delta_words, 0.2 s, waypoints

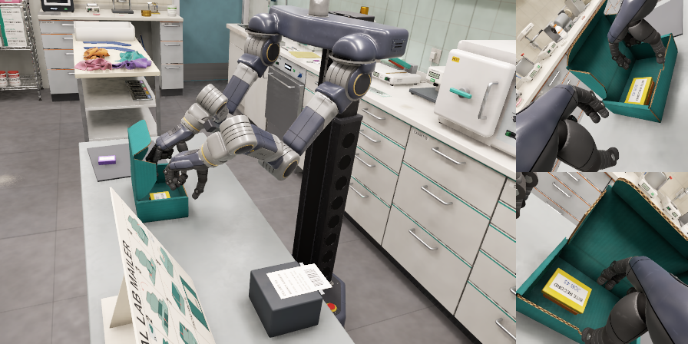R -215 561 1067, -5 100 -2, -94 -5 -33, 64, tips 15 7 124, 24 86 125, 7 87 126, -10 40 66, -21 39 59. L -144 523 905, -16 98 8, 89 17 -43, 44, tips 15 -18 124, 24 -76 125, 6 -77 125, -10 -41 66, -22 -39 60. Base. Camera 1519, 3 46 89, 100 -7 0

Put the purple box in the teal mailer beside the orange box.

R right 7 up 4 away 51 tipaway 0 open 1t500501500m500500500r500500500l500500499 L right 0 tipaway 0 open 1t500501500i500500500m500500500l500500500 B500500500
